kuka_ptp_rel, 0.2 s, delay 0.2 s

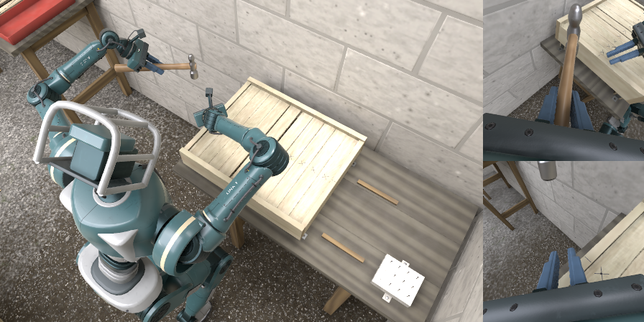R joints 111 12 -119 100 -117 25 55, 505 115 175, 44 61 -66, 84 -54 5, 16. L joints 77 75 -61 93 -66 70 -39, 517 340 257, 41 -57 -71, -81 -58 -1, 21. Torso joints 259. Base. Camera -93 -558 1287, 38 34 -86, 60 -80 -5

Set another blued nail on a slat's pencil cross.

R: PTP_REL {A1 -5.10, A2 2.00, A3 7.68, A4 -4.54, A5 13.22, A6 10.44, A7 -22.11}
L: PTP_REL {A1 -0.13, A2 0.09, A3 -0.03, A4 0.03, A5 0.07, A6 -0.13, A7 -0.13}
L: GRIP(0.0)
